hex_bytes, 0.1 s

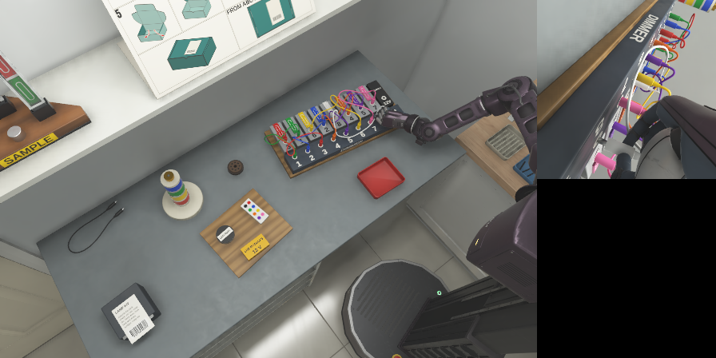R 391 1186 821, -19 38 91, -98 0 -20, 0, tips 14 30 90, 15 47 92, 6 38 53, -8 36 47, -18 35 43. Base. Camera 1261, -2 91 42, 100 2 0

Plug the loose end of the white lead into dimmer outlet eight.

800800800800800800FFF800800800800800800800800800800800800800800800800800800
